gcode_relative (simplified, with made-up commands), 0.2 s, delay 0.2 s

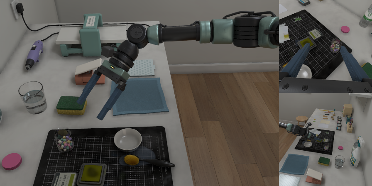R 582 274 152, 1 80 -60, 100 -1 0, 80. Camera 106 581 676, 52 -55 -65, -73 -68 -1

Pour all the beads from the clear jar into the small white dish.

G91 G1 X8.3 Y11.9 Z-13.5 A4.1 B-0.7 C-6.9 S80.0
